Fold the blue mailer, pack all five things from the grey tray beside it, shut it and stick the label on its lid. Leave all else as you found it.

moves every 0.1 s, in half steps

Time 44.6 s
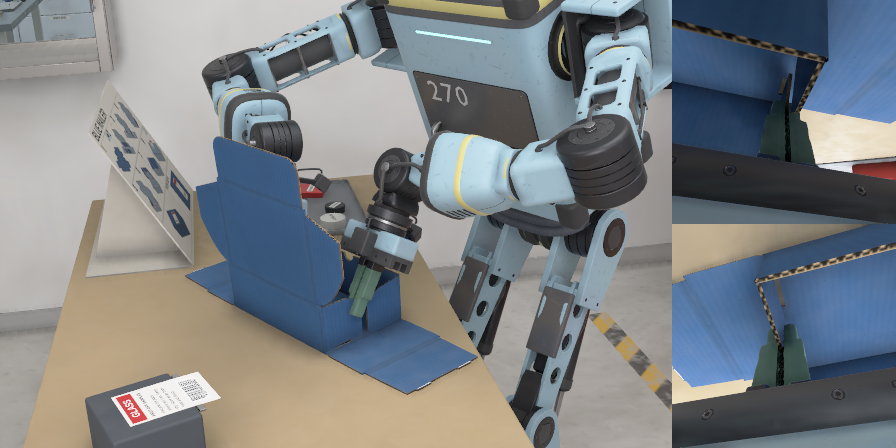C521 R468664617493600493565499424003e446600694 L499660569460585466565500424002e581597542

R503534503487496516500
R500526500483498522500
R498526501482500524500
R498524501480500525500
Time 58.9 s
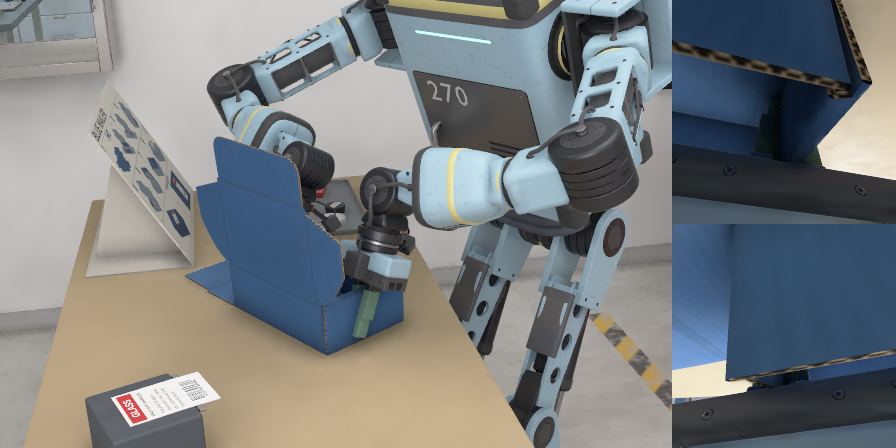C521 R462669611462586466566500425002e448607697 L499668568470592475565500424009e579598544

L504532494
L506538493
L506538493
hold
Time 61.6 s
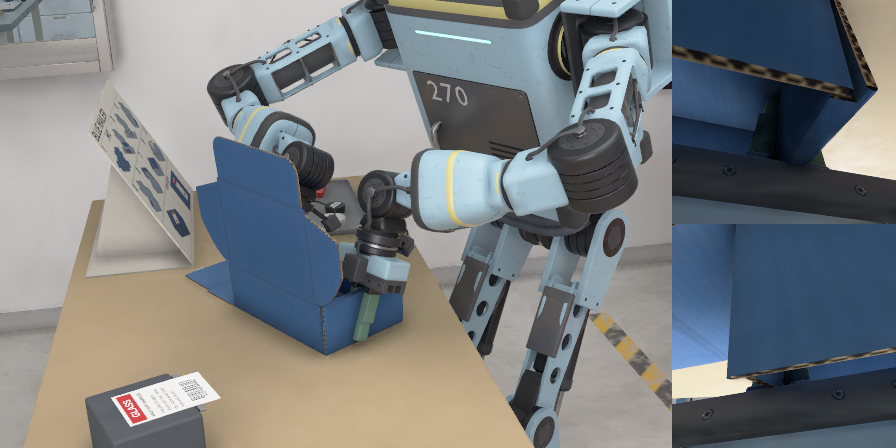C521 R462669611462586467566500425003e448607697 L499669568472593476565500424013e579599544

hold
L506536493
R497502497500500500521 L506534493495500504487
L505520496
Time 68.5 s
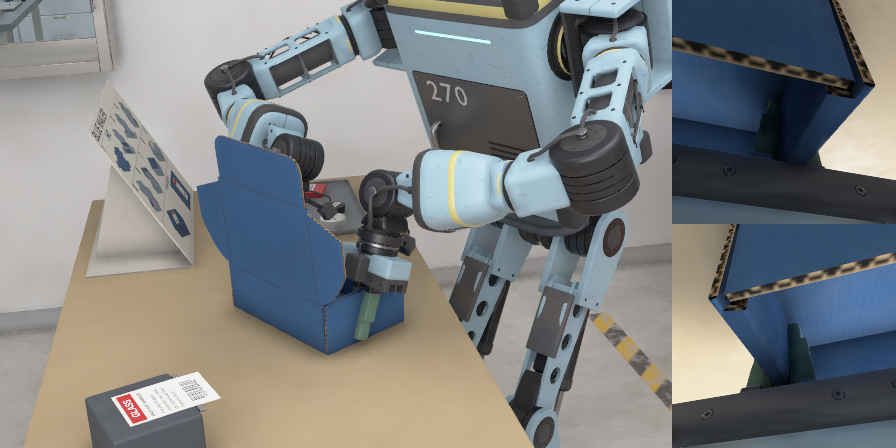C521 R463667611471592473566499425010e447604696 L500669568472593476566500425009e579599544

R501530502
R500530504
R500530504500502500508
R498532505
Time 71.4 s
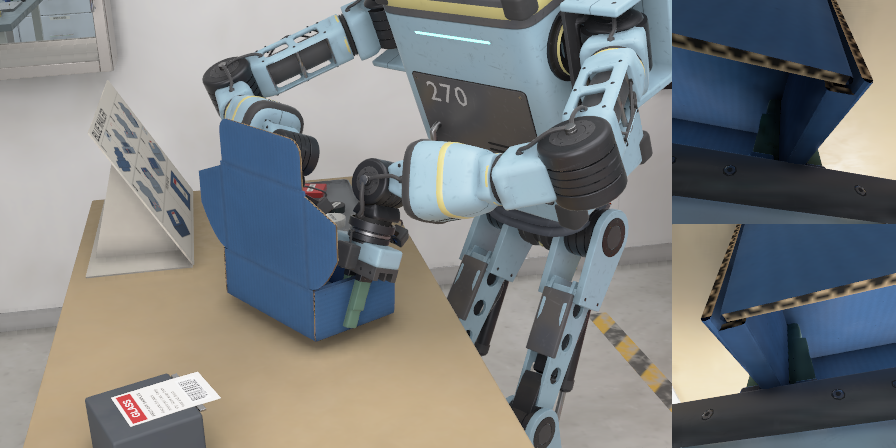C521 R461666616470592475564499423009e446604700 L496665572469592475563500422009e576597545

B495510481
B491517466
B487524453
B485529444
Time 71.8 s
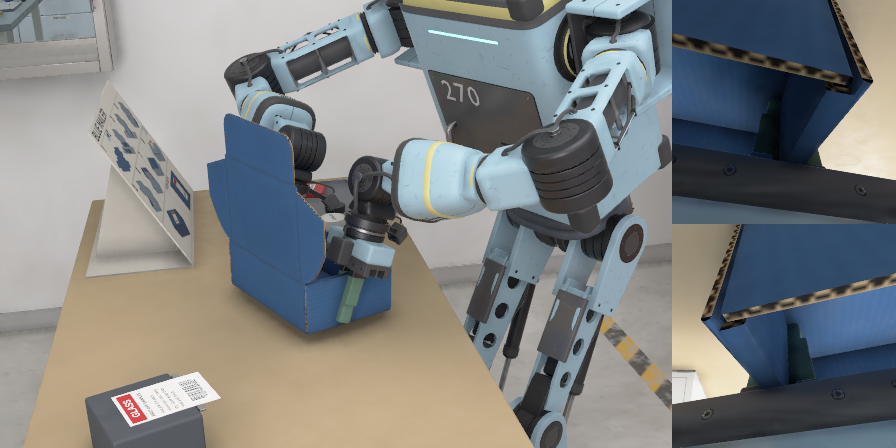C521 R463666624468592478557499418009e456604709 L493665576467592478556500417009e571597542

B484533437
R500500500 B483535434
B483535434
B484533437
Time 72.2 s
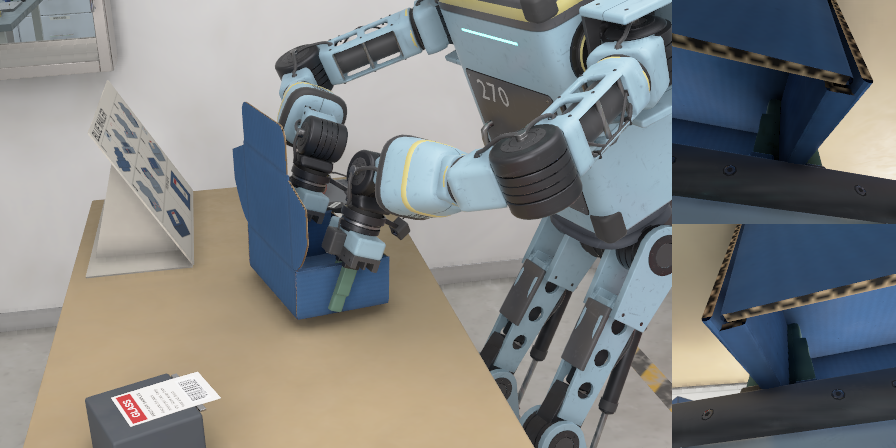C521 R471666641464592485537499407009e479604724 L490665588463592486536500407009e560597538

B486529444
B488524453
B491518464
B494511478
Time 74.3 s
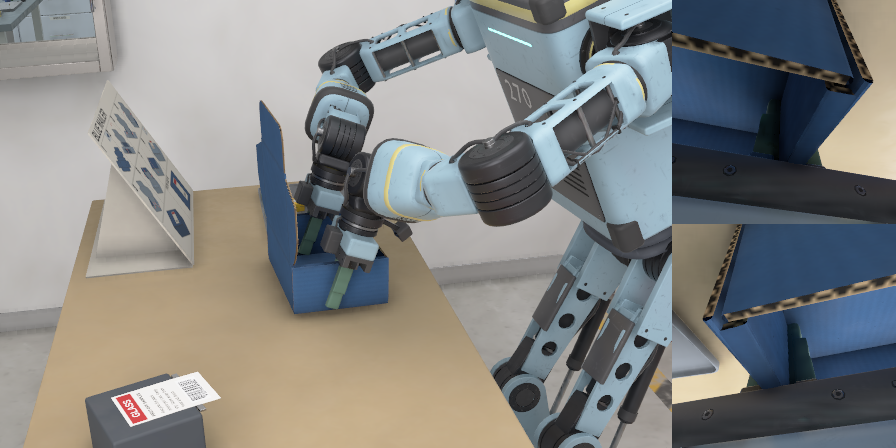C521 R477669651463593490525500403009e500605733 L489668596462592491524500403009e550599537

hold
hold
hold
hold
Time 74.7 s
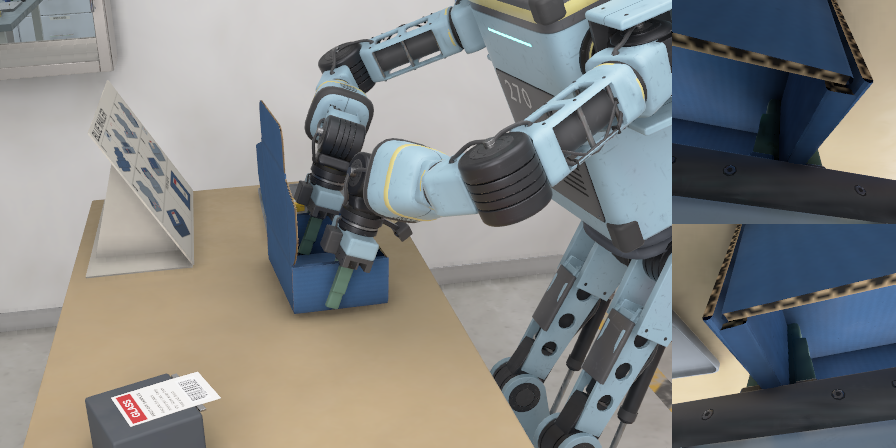C521 R477669651463593490525499403009e500605733 L489668596462592491524500403009e550599537

R500500500500500500523 L500500500500500500523
hold
hold
hold
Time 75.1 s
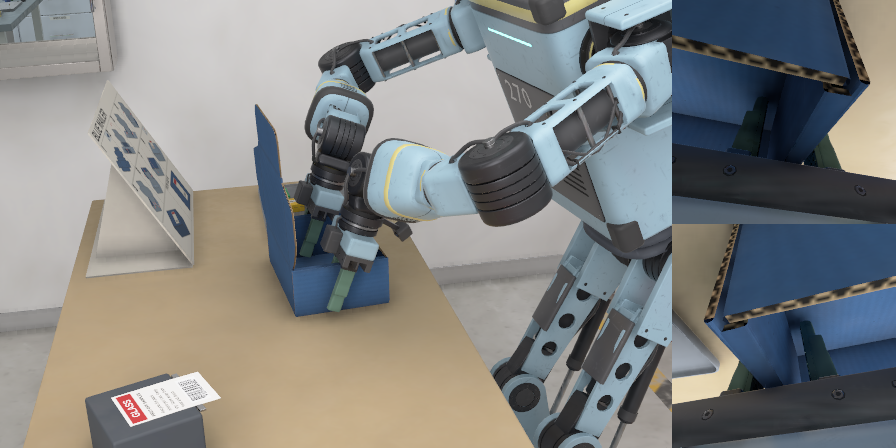C521 R477669651463593490525499403032e500605733 L489668596462592491524500403032e550599537

R500496500501500502500 L500496500
R503482503 L506484498498498501500
R509462505501498502500 L510464498
R515434505 L515438500
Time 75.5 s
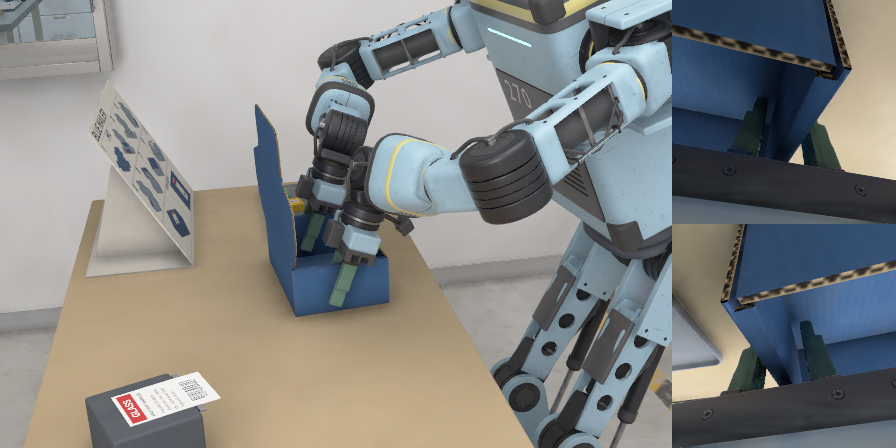C521 R478666651463592490525500403032e500604734 L490666595462592490525500403032e550598536

R519414505500500500503e489460511 L519420503e500458485
R518406508e489452511 L519410503500502500500e500450485
R513414516501502497524e492454514 L518408502499508498503e503450486
R495444530502502493500 L513416490497526493500e512448480
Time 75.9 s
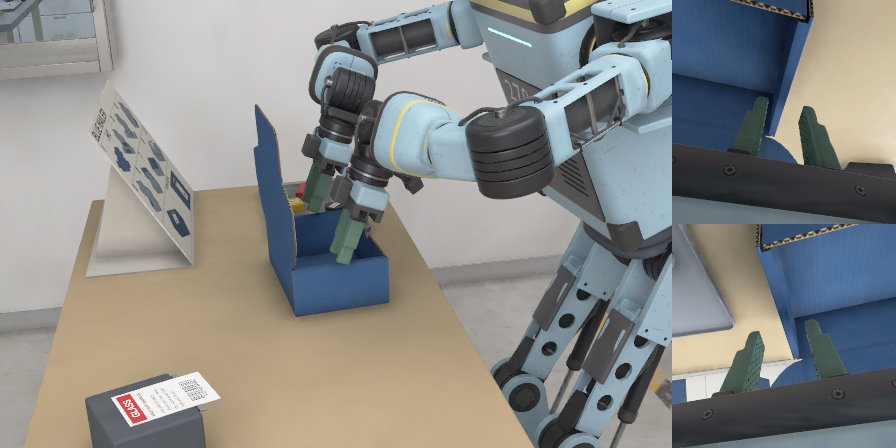C521 R482646654463592490525500403049e498594737 L494646596462592491522500402032e551588533

R478480547503502490524 L509428479493544488504
R467504569504502488500 L502438473492556484500
R463514585502502489507 L501446470492562484500
R465520597501502491500 L500452468492562484500
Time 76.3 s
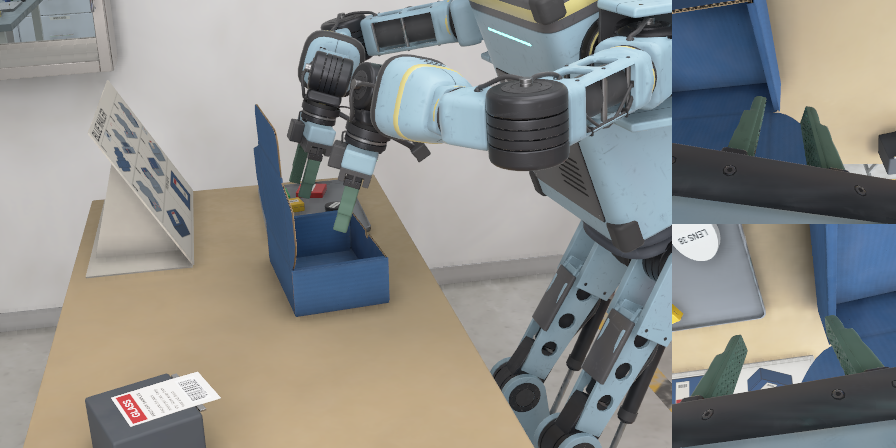C521 R475645667470595492524500403078e502592749 L496632591469595499484493402036e556578527

R469522602502502495500 L500454468492562484503
R472522603501502497500e547488576 L501458463492562484500
R474524603501502497500e549486571 L499462460492560484500
R474524603501500497500e548486563 L498466456492560484500
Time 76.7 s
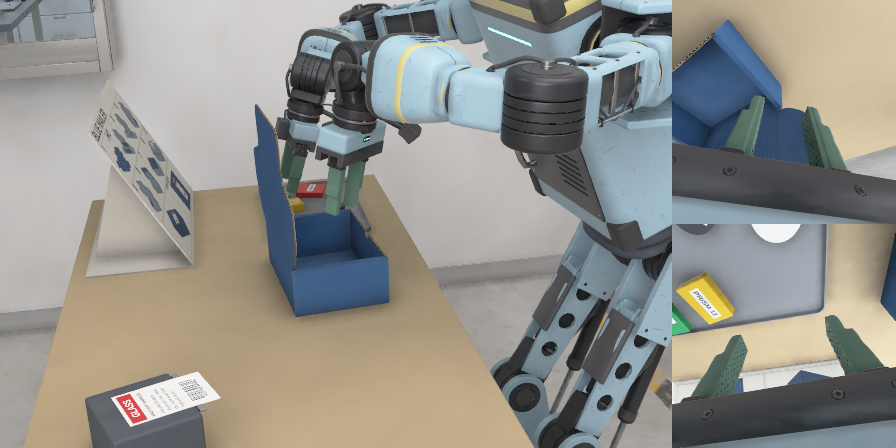C521 R469649689473596494522500403078e512590765 L496622583481598504441492419039e559573525

R474524605501500497500 L497470454492562484500
R474522605501502497500 L496474452492562486500
R474522603501502497500 L496476450492560486500e499482503
R476524597501500497500 L496482450490556487500e499484503
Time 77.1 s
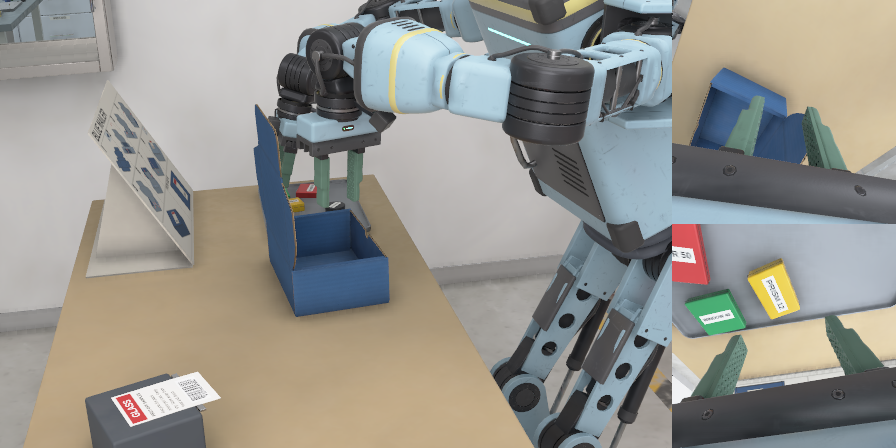C521 R464654709474596494522500402078e522588776 L496617574493600504414496449039e560570524

R479520588501500497500 L496486457492548490500e497488503
R485514566 L498494477495528493500
R490510545 L499498492
R492506529
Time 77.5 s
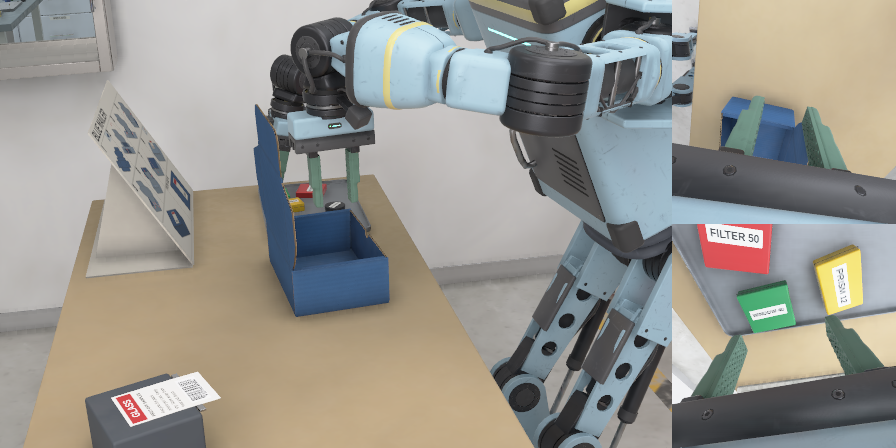C521 R459658726476597495522500402078e528586781 L495615567500600500403500475039e559568525

R494504522
R496502512499500498500
hold
hold
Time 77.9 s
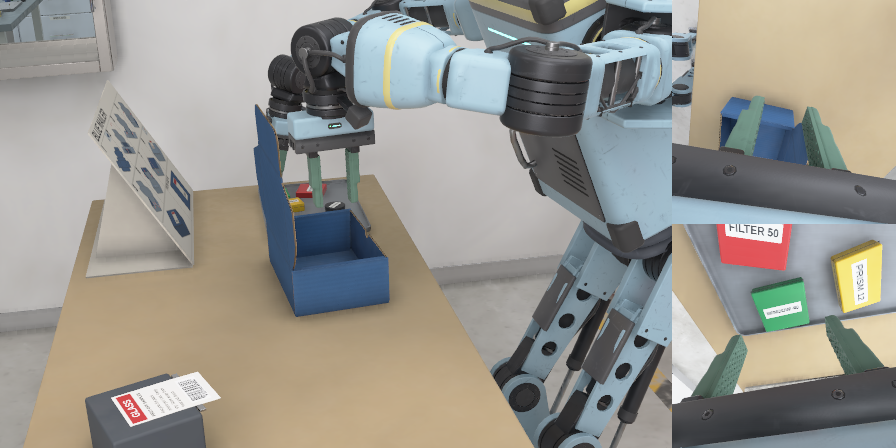C521 R458659730477597494522500402078e529586781 L495615567500600500403500475039e559568525

hold
hold
R502518499
R504534499
R502540499
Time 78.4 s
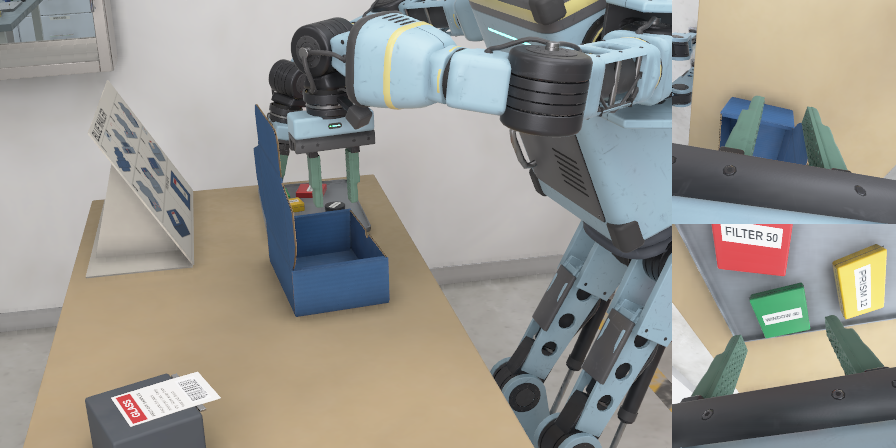C521 R459662729477597494522500402078e528587781 L495615567500600500403500475039e559568525

R499536498
R500532500
R500528500
R500516500
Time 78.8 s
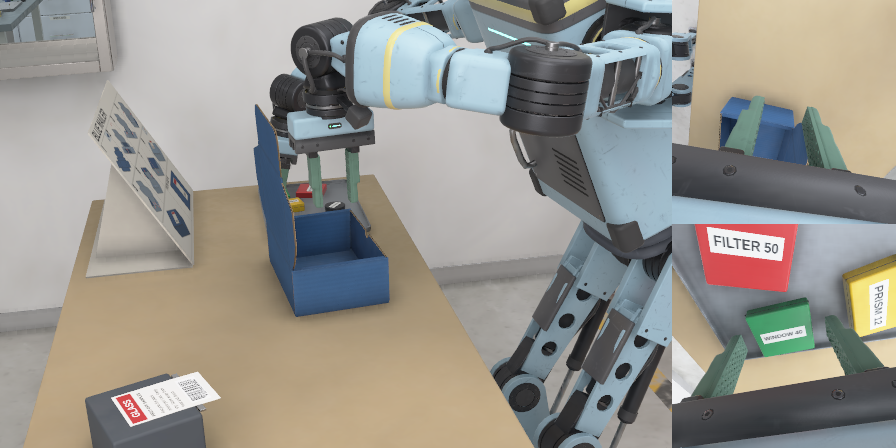C521 R458669729477597494522500402078e527590780 L495615567500600500403500475039e559568525

hold
hold
R501500502500500500461
hold
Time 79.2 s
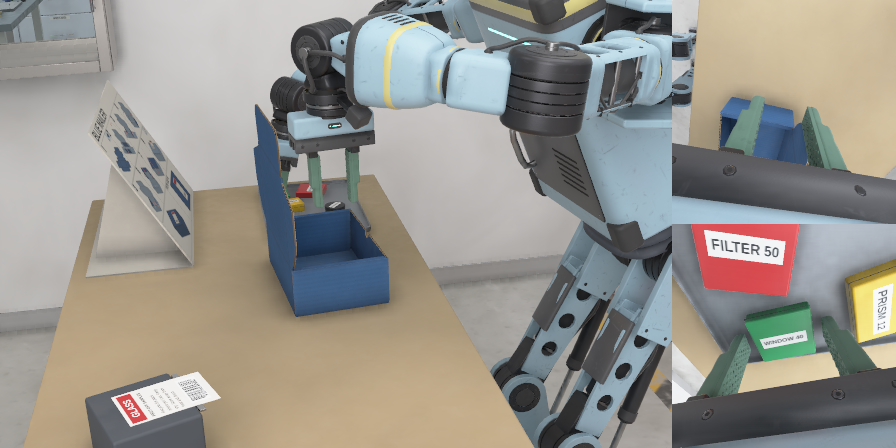C521 R459670729477597494522500402064e527590780 L495615567500600500403500475039e559568525

R500500500
hold
hold
hold
R500476500
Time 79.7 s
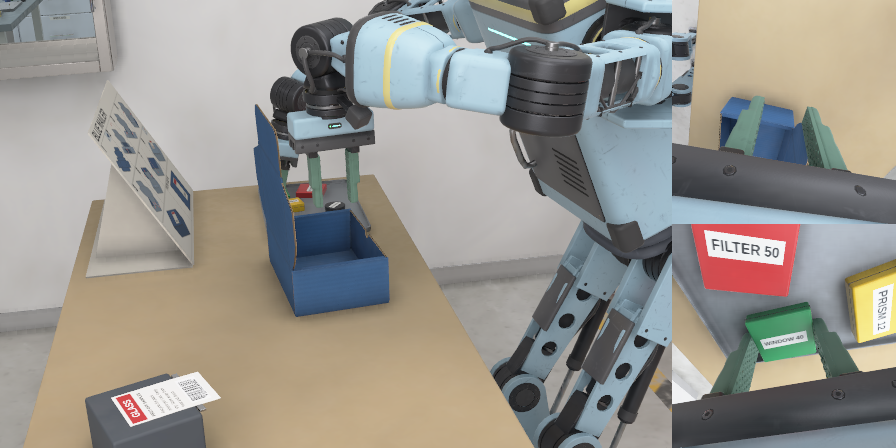C521 R459670729477597494522500402054e527590780 L495615567500600500403500475039e559568525

R501452497
R504430483
R507426463
R509440436e477486485
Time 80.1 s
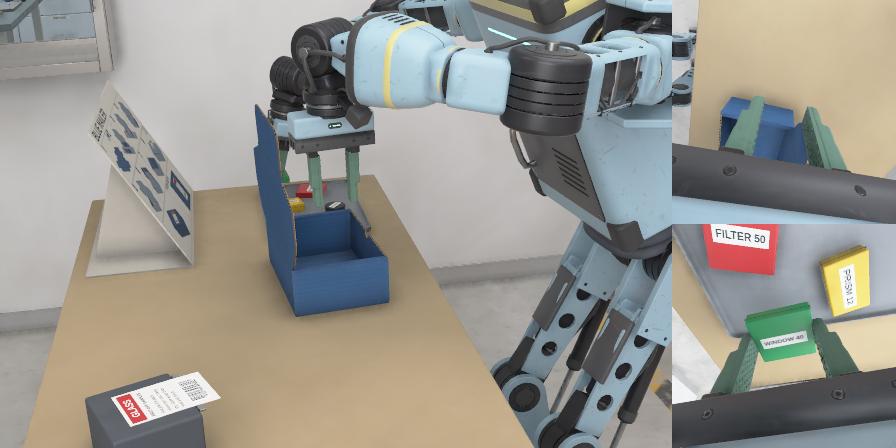C521 R459657726476597494522500402054e528587781 L495615567500600500403500475039e559568525

R515462412500498500500 L500500500
R517476401
R516480399
R516480397500498500500
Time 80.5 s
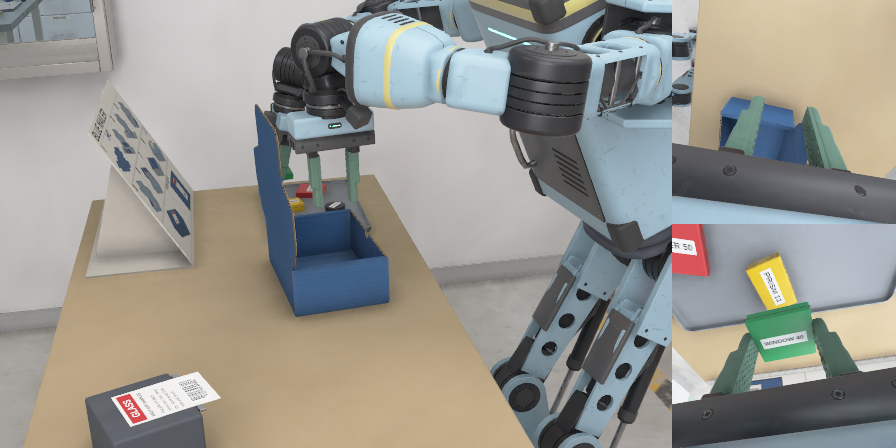C521 R463650705477597494523500403054e519588773 L495615567500600500403500475039e559568525

R516480399e447504441
R518480398
R519480400
R518484398
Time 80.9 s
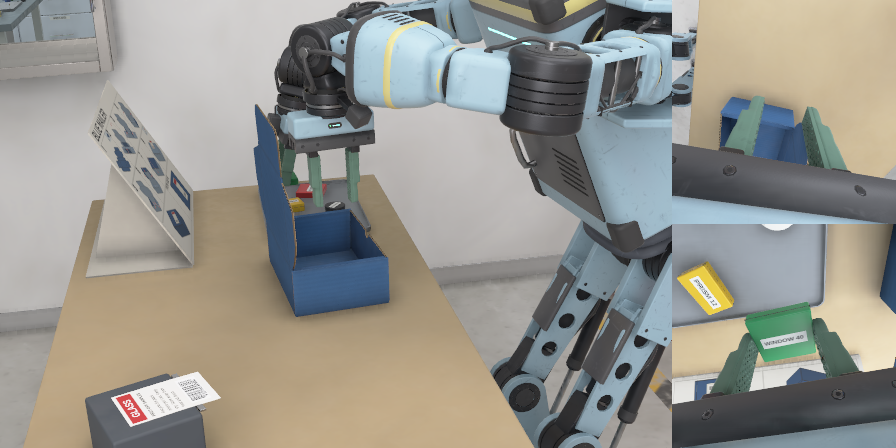C521 R467646684477597494524500403054e508589759 L495615567500600500403500475039e559568525

R516488397500498500500
R516492397e458502415
R518494397e463500411
R518496398e469504409
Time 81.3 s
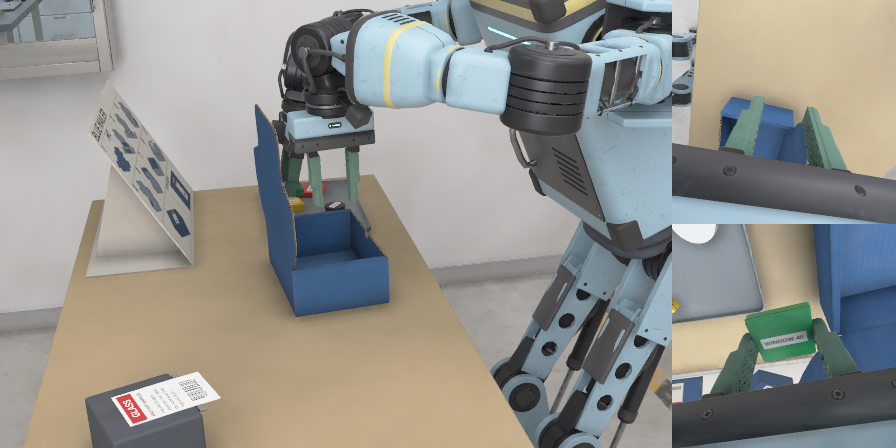C521 R471644661477597494524500403054e499590741 L495615567500600500403500475039e559568525

R518502398500498500500e474508407
R516506399e481508407
R515512406e488510410
R509536436e498520439
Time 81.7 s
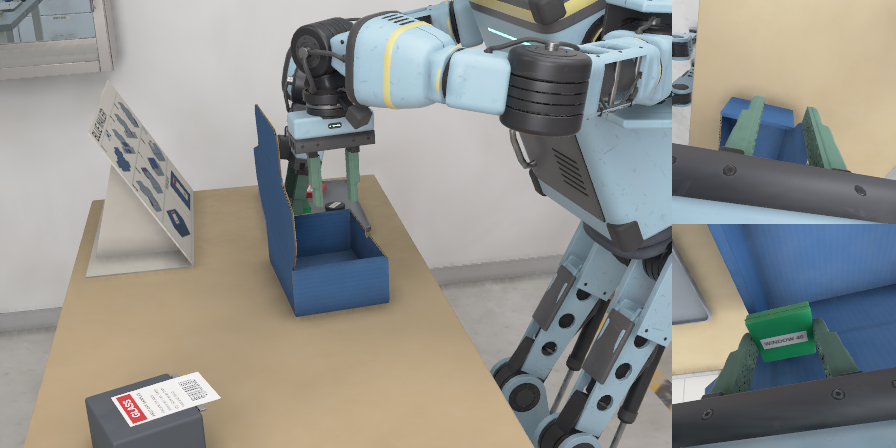C521 R475645640477597495525500403054e495592721 L495615567500600500403500475039e559568525

R502560467
R498574490
R495574498
R496566500
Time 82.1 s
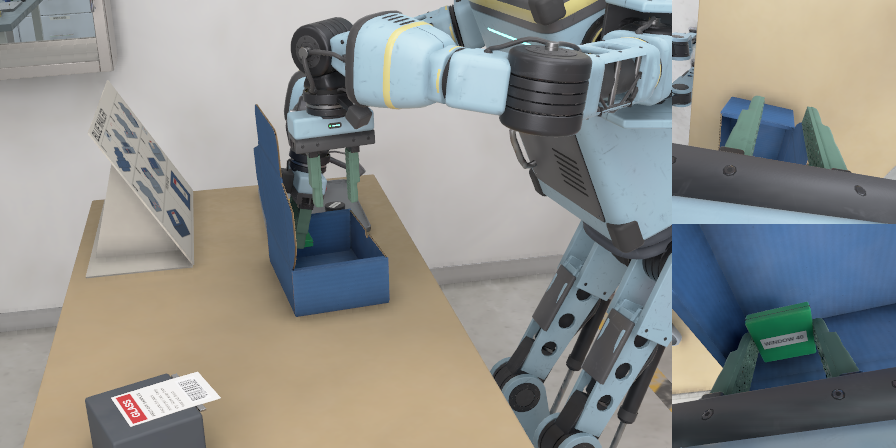C521 R475657636477597494525500403054e496599716 L495615567500600500403500475039e559568525

R497556499
R498542501
R498532501e504508499
R501518502
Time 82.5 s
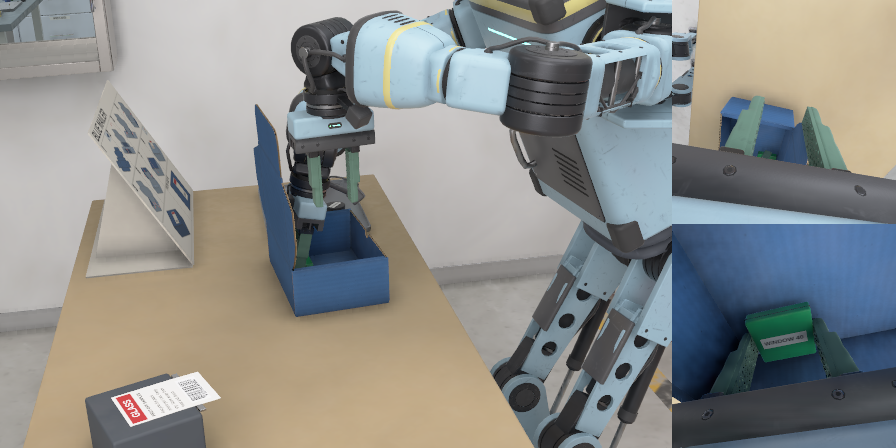C521 R474669636477597494525500403054e498604715 L495615567500600500403500475039e559568525

R500506500500500500515
R500500500500500500511
hold
hold
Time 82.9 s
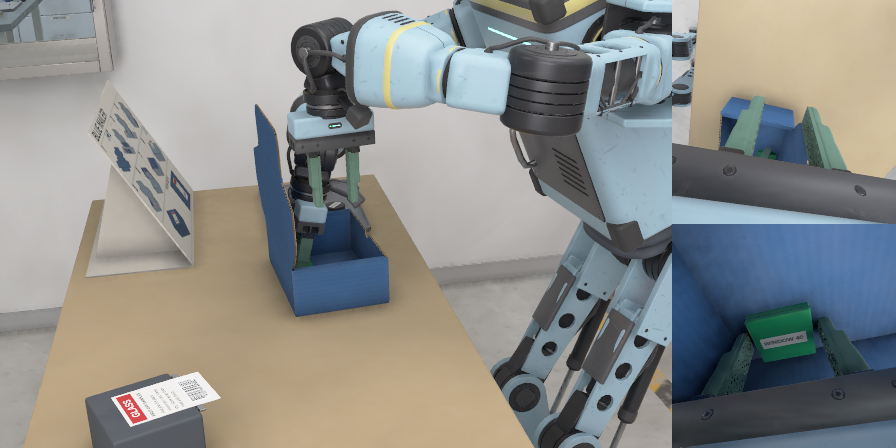C521 R474670636477597494525500403065e498604715 L495615567500600500403500475039e559568525

hold
hold
R500478500
R500454500
R500428500
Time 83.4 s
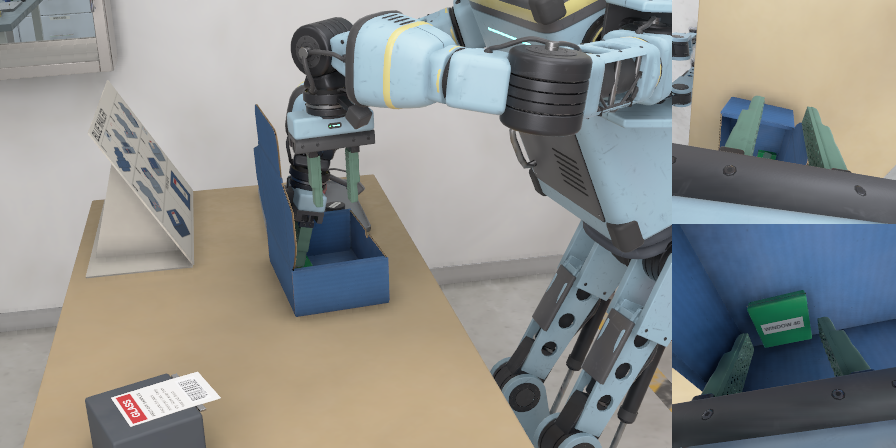C521 R474664636477597494525500403065e497602716 L495615567500600500403500475039e559568525

R501414504
R504406516e488452520
R509416535501502497500e490454536
R516448569502502495500e499472565
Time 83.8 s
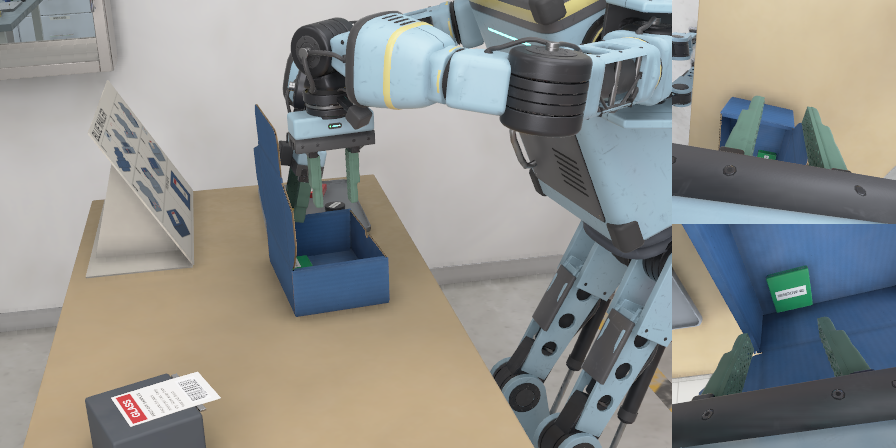C521 R476645641477597494525500403065e495593720 L495615567500600500403500475039e559568525

R524482596502504493500e512490590
R527498608502504493500e522496601
R528504609502504493500e531496602
R530510609501504491500
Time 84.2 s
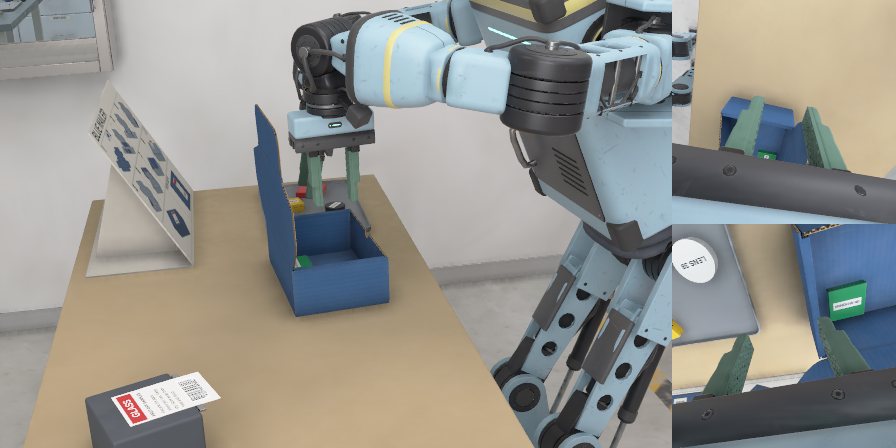C521 R481644664482598495522500402065e499591741 L495615567500600500403500475039e559568525

R529516607503504490500
R526526606503504492500
R525534602502504493500
R527540601502504493500
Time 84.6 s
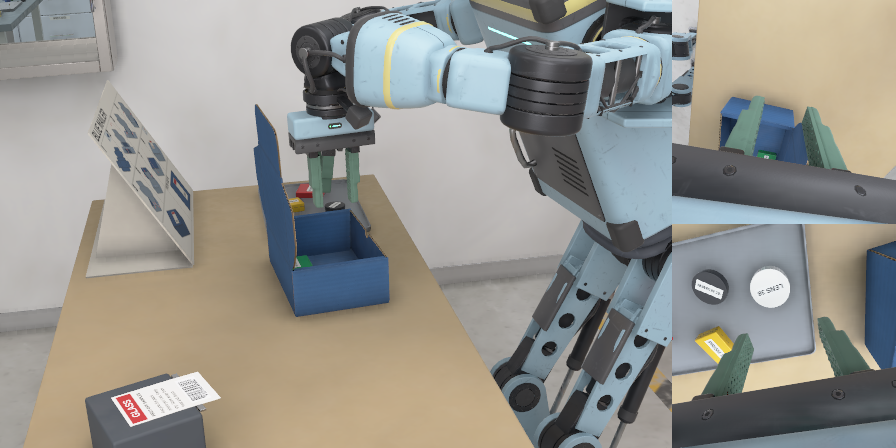C521 R487650686487599497519499402065e510591761 L495615567500600500403500475039e559568525

R525540598502504493500
R523536586
R518532574502502495500
R513522551
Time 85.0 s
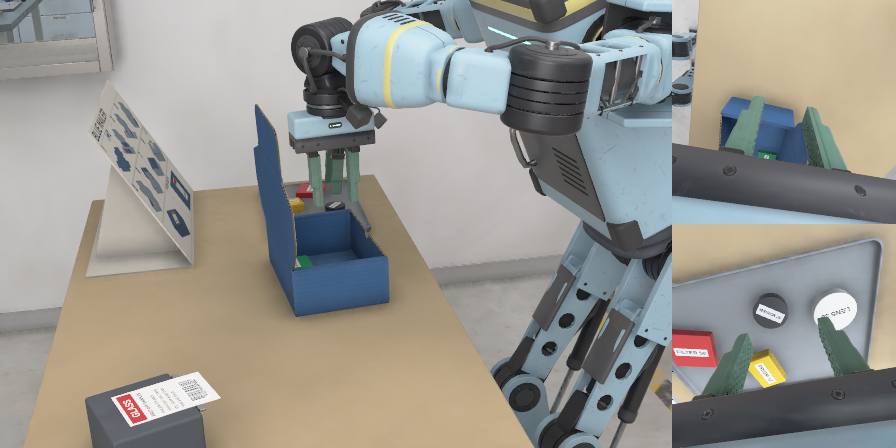C521 R491658704491600498517500401065e523590776 L495615567500600500403500475039e559568525

R509514533501502497500
R503506514
hold
R500500500
hold
R500502500
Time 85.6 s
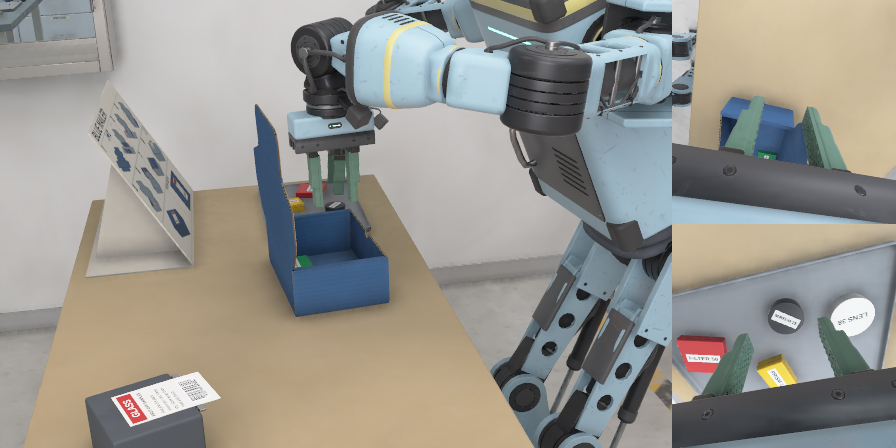C521 R492659707491600499517500401065e526590778 L495615567500600500403500475039e559568525

R497516497e491498495
R493532494e491508493
R494538496e492514490
R499536498
